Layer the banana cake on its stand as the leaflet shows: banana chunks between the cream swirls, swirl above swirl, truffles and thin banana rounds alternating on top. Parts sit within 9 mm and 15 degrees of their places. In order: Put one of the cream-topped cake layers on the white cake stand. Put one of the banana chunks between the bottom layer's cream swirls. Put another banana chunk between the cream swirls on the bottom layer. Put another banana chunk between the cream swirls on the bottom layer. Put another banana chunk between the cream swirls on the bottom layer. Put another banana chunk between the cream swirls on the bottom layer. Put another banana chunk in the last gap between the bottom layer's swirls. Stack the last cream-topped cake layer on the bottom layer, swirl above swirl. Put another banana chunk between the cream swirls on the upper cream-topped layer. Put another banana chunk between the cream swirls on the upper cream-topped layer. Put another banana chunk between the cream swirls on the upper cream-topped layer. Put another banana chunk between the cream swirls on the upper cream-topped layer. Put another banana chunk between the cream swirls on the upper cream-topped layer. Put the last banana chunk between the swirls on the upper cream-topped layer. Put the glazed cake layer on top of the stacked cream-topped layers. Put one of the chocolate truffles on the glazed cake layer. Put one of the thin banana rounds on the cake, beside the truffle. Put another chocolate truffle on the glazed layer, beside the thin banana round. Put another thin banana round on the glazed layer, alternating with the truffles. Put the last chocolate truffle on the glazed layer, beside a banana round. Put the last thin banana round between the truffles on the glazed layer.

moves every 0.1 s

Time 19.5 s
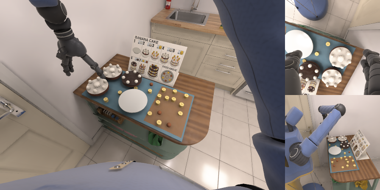C552 R430591357499600499402499518152t500408677i515590678m485590678e537483343 E511552

R500499499
R500497499
R500492499e501495501
R500486499e500487501
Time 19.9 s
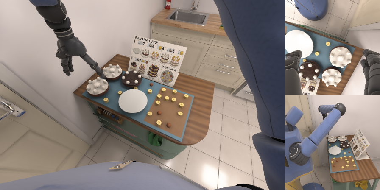C552 R430591357499600499402499518152t500408677i515590678m485590678e537482343 E511552

R500480498e500482501
R500475498e501480500
R500474499e501479499
R500477499e501481500
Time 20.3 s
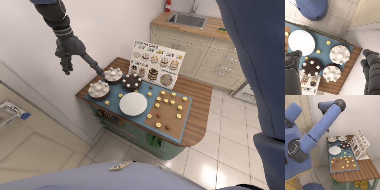C552 R430589357499600499402499518152t500408677i515590678m485590678e537483343 E511552

R500481499e500483501
R500481499e500483501
R500481499e501483501
R500480498e501483501
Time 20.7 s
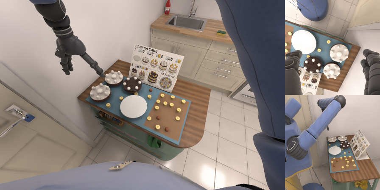C552 R430589357499600499402499518152t500408677i515590678m485590678e537482343 E511552

R500481498e500483501
R500481499e500483501
R500479499e501482501
R500479499e501482501
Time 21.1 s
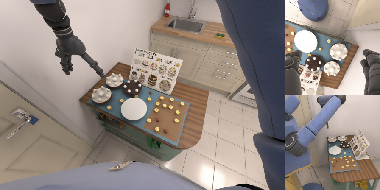C552 R430589357499600499402499518152t500408677i515590678m485590678e537483343 E511552

R500480498e501482501
R500481498e500483501
R500482499e500484502
R500487499e500487503
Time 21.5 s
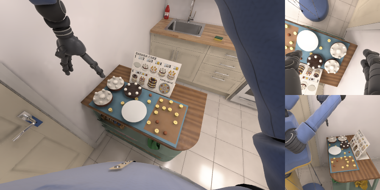C552 R430590357499600499402499518152t500408677i515590678m485590678e537483343 E511552

hold
hold
hold
hold
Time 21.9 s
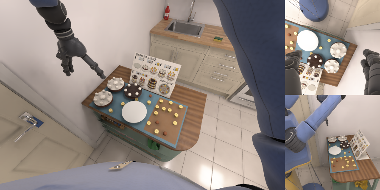C552 R430591357499600499402499518152t500408677i515590678m485590678e537483343 E511552

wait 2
R501498499
R502498500 B499501500
R504499500 B499503501
R505499500 B498504501
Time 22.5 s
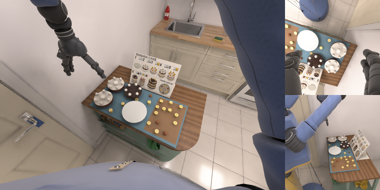C552 R431591357499600499402499518152t500408677i515590678m485590678e537483343 E511552

R505499501 B497504501
R506499501 B497505502
R508499502500501500500 B497506502
R510499503 B496507502
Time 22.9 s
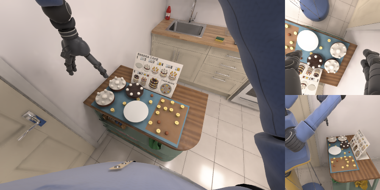C552 R434591358499600499402499519152t500408677i515590678m485590678e541483344 E511552

R511499503 B495508503
R512498503 B495509503
R513498503 B495510503
R514499504500501500500 B494510503
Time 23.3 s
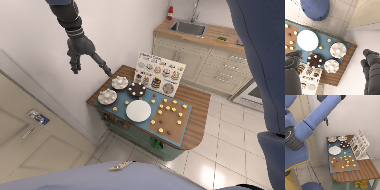C552 R440591360499600499402499519152t500408677i515590678m485590678e546483345 E511552

R515500505 B493511503
R516499505500501500500 B493512503
R516499504500501499500e514497500 B493512504
R517499505500501499500 B493513504
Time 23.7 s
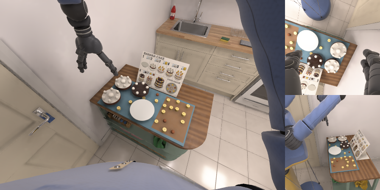C552 R447591363499600499402499521152t500408677i515590678m485590678e552482345 E511552

R517498505 B493513504
R518499506500501500500 B492513504
R519499506 B492514504
R520499505500501500500 B492515505
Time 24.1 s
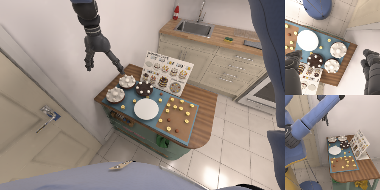C552 R455591366499600499402499522152t500408677i515590678m485590678e560482345 E511552

R519499505 B492514505
R519499505500501499500 B492514504
R520499506 B491515504
R519499506500501500500e517499498 B491515505
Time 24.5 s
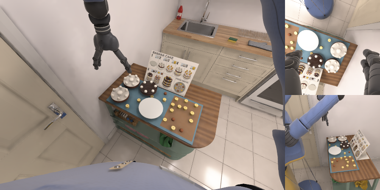C552 R464591369499600499403499523152t500408677i515590678m485590678e568483345 E511552

R518499505 B492514505
R519498505500501500500 B492514504
R520499505 B492514504
R518499505500501499500 B492514504
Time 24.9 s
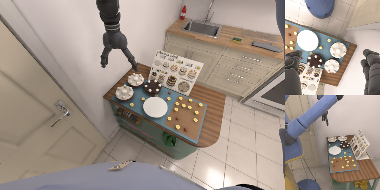C552 R473591372499600499403499525152t500408677i515590678m485590678e577482344 E511552

R517499505 B492514504
R516499504500501500500 B493513504
R516499504 B493512504
R516499505 B493512504
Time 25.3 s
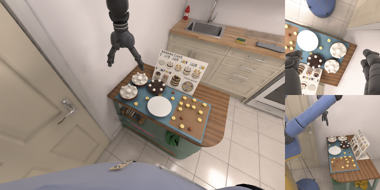C552 R481591374499600499403499526152t500408677i515590678m485590678e584483343 E511552

R515499503500501499500e511498497 B494511503
R513499503 B494511503
R512499503 B494510503
R511500502 B495509503
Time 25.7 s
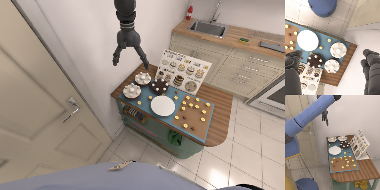C552 R488591376499600499404500527152t500408677i515590678m485590678e589482342 E511552

R511499502500501500500 B495509503
R510499503 B495508502
R507499501 B496506502
R506499500 B497505502
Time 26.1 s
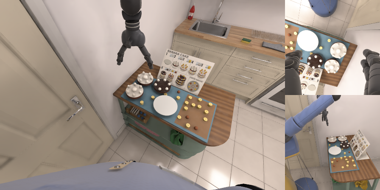C552 R493591377499600499404499528152t500408677i515590678m485590678e593483341 E511552

R505499501 B497505501
R504499501 B498504501
R502498500 B499503501
R501499500
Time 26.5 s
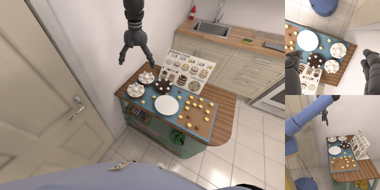C552 R495591378499600499404499528152t500408677i515590678m485590678e595483341 E511552

hold
R499499499
hold
hold
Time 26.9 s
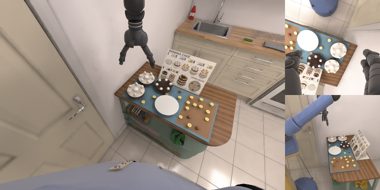C552 R495591378499600499404499528152t500408677i515590678m485590678e595483341 E511552

E499500
E486499
R499499499 E462499
E438498
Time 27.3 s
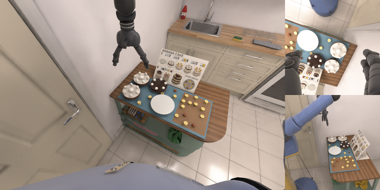C552 R482591377499600499402500519152t500408677i515590678m485590678e585483348 E506552

E429497
E444498
hold
hold
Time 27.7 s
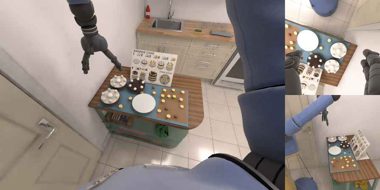C551 R450591368499600499400499497152t500408677i515590678m485590678e556483363 E493551

hold
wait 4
Rt500498499i500502499m500502499
Rt500490494i500510495m500510495
Rt500481487i500520488m500520488
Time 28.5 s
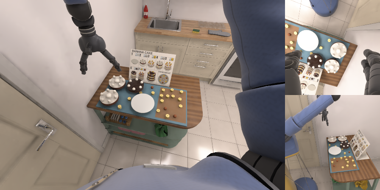C551 R448591368500600499400499496152t500405675i515593677m485593677e554483364 E492551

Rt500477483i500523485m500523485
Rt500482485i500519486m500519486
Rt500490491
hold
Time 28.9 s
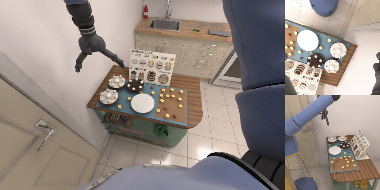C551 R448591368500600499400499496152t500383659i515615662m485615662e554483364 E492551

Ri500502499m500502499
Rt500501501i500499501m500499501
R498502500t500510509i500489507m500489507
R496506503501500500500t500512510i500487508m500487508e493497498
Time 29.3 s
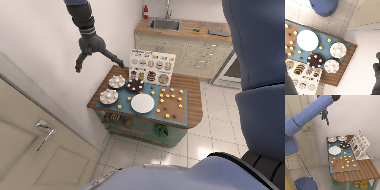C551 R447592368500600499400499496152t500386661i515611665m485611665e554483364 E492551

R493514507501499499500t500512510i500489507m500489507e488492495
R491523509501498500500t500505504i500494505m500494505e486502500
R490534511501497500500t500504503i500496503m500496503e487518508
R490542514500497500500i500498501m500498501e486528513
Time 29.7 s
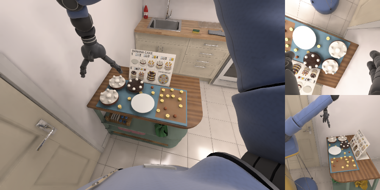C551 R444605373501600500400500492152t500394668i515603671m485603671e548484364 E492551

R489547516500496501500t500509505i500493503m500493503e484531513
R488548515501495501500t500501500i500498501m500498501e483531512
R489547514501495500500t500504502i500495503m500495503e483532511
R489546513501496500500t500508504i500492504m500492504e483532510
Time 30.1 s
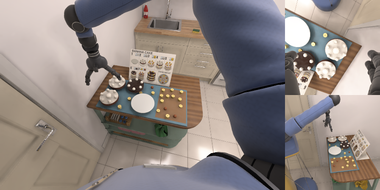C551 R439626380501600499401501485152t500399670i515598673m485598673e540497369 E492551

R488547513501496501500t500510505i500491504m500491504e485537511
R489548513501496501500t500496499i500505498m500505498e486541511
R489548513501496501500e485541509
R490548514501495501500e484539507
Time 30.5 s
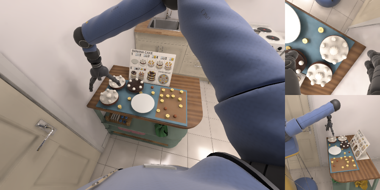C551 R435648387500600499402500479152t500399671i515600673m485600673e533513373 E492551

R490546512501495500500e482534504
R490543511501496500500t500499499e482531502
R492536508501497501500
R495529506501498501500
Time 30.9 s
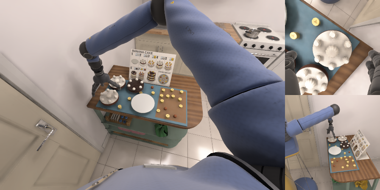C551 R432666392500600499404500474152t500397670i515601672m485601672e526527374 E492551

R496520504
R498513501
R499506499
hold
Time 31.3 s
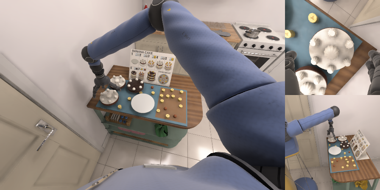C551 R431672393500600499404500473152t500397670i515601672m485601672e524532374 E492551

R499499499
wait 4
R499498498
hold
R499498498
hold
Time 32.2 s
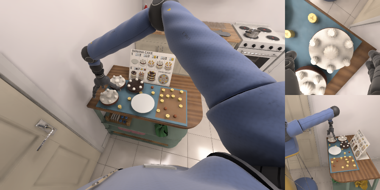C551 R430671393500600500404500473152t500397670i515601672m485601672e524532374 E492551

hold
R500505500501499500500
R500512501
R500519501e491513499
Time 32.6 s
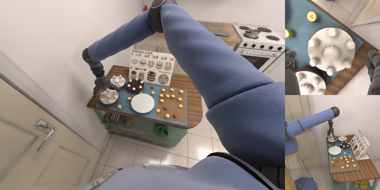C551 R431675394500600500404500472152t500397670i515601672m485601672e524534375 E492551

R500523501e491516499
R500522500500499500500e494520500
R500518499
R499511500
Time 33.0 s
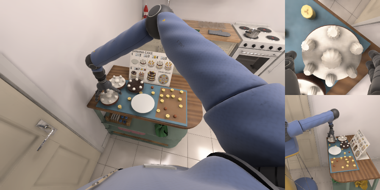C551 R431685394500600500404500471152t500397670i515601672m485601672e521540374 E492551

R499506499
R499502498
hold
hold
hold
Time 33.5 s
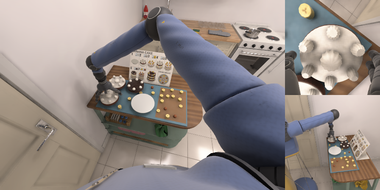C551 R431686394500600500404500471152t500397670i515601672m485601672e521542374 E492551

Rt500505504i500494504m500494504
hold
Rt500506504i500493504m500493504
Rt500507504i500493504m500493504
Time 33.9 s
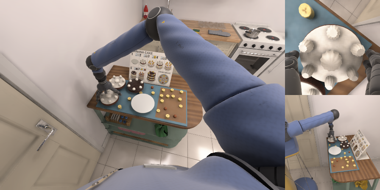C551 R431686394500600500404500471152t500403674i515595676m485595676e521542374 E492551

Rt500506503i500493503m500493503
Rt500501500i500493502m500493502
Rt500499499i500494501m500494501
Ri500496500m500495500
Rt500503501i500499500m500499500
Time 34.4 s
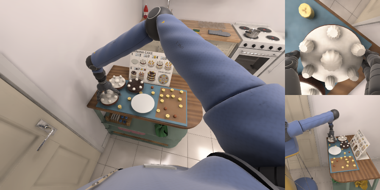C551 R431686394500600500404500471152t500404675i515587678m485587678e521542374 E492551

Rt500510504i500496502m500496502
Rt500515506i500492503m500492503
Rt500515506i500489504m500489504
R499496499t500516506i500487503m500487503
R499492499
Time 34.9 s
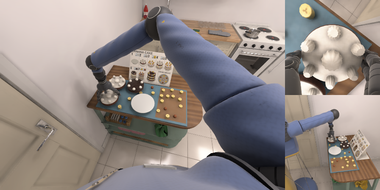C551 R431685394500600500404500471152t500410677i515584680m485584679e521541374 E492551

R505486498t500513505
R515482495
R527481493e525484505
R539484491e534484506
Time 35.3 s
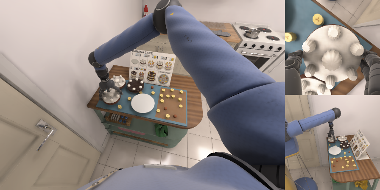C551 R439679392500600501404500471147t500412679i515582680m485582680e529535376 E492551

R545488490e539486506
R547490490
R546491490
R546493489t500509502i500491502m500491502
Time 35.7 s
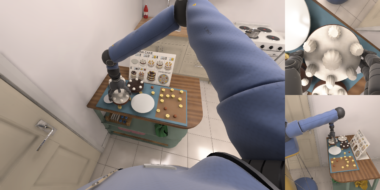C551 R457675388499600501404500471144t500414679i515580680m485580680e548529378 E492551

R546494488e540493501
R546494488e538491499
R546495489e539493498
R546496489t500509502i500491502m500491502e541495497
